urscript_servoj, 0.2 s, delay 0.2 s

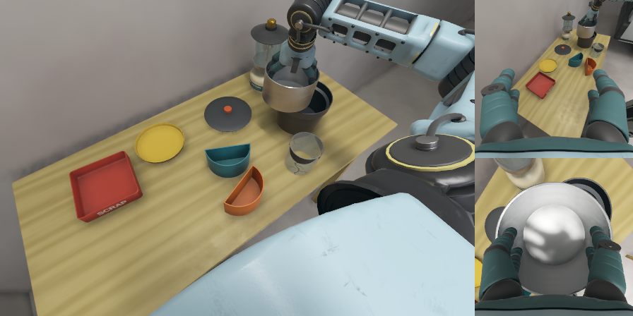R joints 53 85 -52 108 -111 85 -18, 460 -475 222, 22 -25 -94, -76 -65 -1, 109, tips 18 -63 132, 19 62 133, -19 62 132, -19 -62 132. L joints -8 58 55 130 -58 89 -115, 349 279 450, 45 -76 -47, -87 -49 -5, 112, tips 19 66 131, 19 -66 131, -19 -66 131, -19 66 131. Torso joints 768. Base. Head -35 58. Camera 109 -40 634, 43 -30 -85, -57 -82 0
servoj([0.9220, 1.4892, -0.9117, 1.8916, -1.9382, 1.4812, -0.3155]) # right
rq_move(7) # right
set_thumb([0.018, -0.063, 0.132]) # right
set_index([0.019, 0.062, 0.133]) # right
set_middle([-0.019, 0.062, 0.132]) # right
set_ring([-0.019, -0.062, 0.132]) # right
servoj([-0.1336, 1.0050, 0.9636, 2.2614, -1.0118, 1.5502, -2.0088]) # left
rq_move(0) # left
set_thumb([0.019, 0.066, 0.131]) # left
set_index([0.019, -0.066, 0.131]) # left
set_middle([-0.019, -0.066, 0.131]) # left
set_ring([-0.019, 0.066, 0.131]) # left
set_torso([0.768])
set_base([0.000, 0.000, 0.0000])
set_head([-0.6102, 1.0107])

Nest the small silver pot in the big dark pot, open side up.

servoj([0.8852, 1.5228, -0.9210, 1.7096, -1.9471, 1.4388, -0.2745]) # right
rq_move(0) # right
set_thumb([0.021, -0.088, 0.117]) # right
set_index([0.019, 0.094, 0.112]) # right
set_middle([-0.019, 0.094, 0.112]) # right
set_ring([-0.019, -0.089, 0.117]) # right
set_base([0.000, 0.000, 0.0001])
